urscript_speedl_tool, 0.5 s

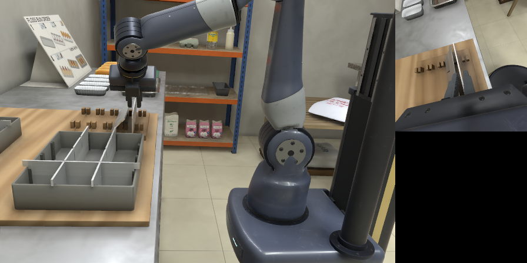R -154 244 897, -7 79 60, 99 -1 12, 13. Base. Camera 329, 2 33 94, 100 -7 0

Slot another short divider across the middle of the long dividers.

speedl(in_tool([0.000, 0.001, 0.000, 0.00, 0.00, 0.00]), a=5)
rq_move(255)
set_base([0.000, 0.000, 0.000])
